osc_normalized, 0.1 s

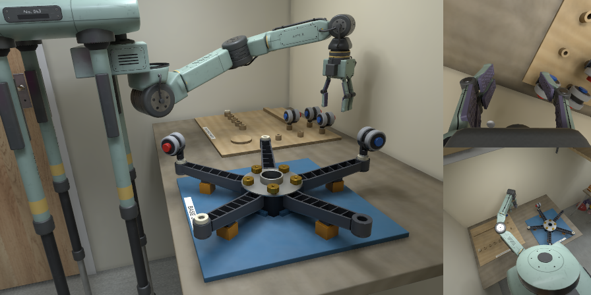R 814 -129 154, -1 2 -100, -38 92 2, 72. Base. Camera 181 -1066 419, 23 91 -35, 96 -26 -6

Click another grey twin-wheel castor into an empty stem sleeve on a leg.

[0.043, 0.138, -0.041, 0.003, -0.001, -0.143, -0.20, 0.000, 0.000, 0.000]
